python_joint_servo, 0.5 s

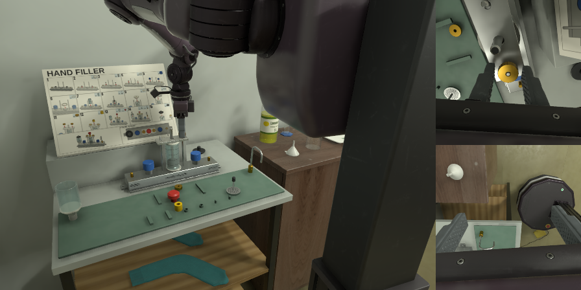R joints 153 58 -147 115 -78 26 -151, 420 -332 362, -1 0 -100, -96 -26 1, 110. L joints 102 27 -128 78 -60 16 -141, 563 203 173, 0 0 -100, 98 -22 0, 35. Torso joints 840. Camera -404 382 531, 88 -28 -39, -31 -95 1
right.servo_j([2.670, 1.004, -2.574, 2.010, -1.363, 0.462, -2.632])
right.gripper.move(0.110)
left.servo_j([1.778, 0.474, -2.227, 1.363, -1.053, 0.287, -2.460])
left.gripper.move(0.035)
torso.move(0.840)

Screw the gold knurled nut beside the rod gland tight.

left.servo_j([1.649, 0.536, -1.996, 1.322, -1.209, 0.152, -1.461])
